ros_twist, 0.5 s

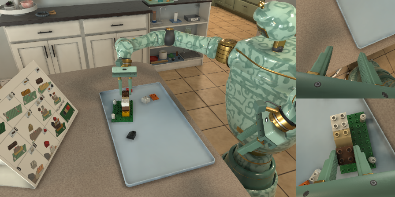R 562 -364 90, 22 46 -86, 90 -43 0, 31. L 427 195 187, 40 -41 -82, -71 -71 0, 50. Base. Camera 923 513 707, -40 -72 -57, -88 48 0

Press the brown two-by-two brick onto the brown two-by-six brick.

right_twist: {linear: {x: 0.003, y: 0.003, z: -0.024}, angular: {x: -0.03, y: 0.02, z: 0.00}}
right_gripper: {position: 0.021}
left_twist: {linear: {x: 0.000, y: 0.000, z: 0.000}, angular: {x: 0.00, y: 0.00, z: 0.00}}
left_gripper: {position: 0.050}
cmd_vel: {linear: {x: 0.000, y: 0.000}, angular: {z: 0.000}}
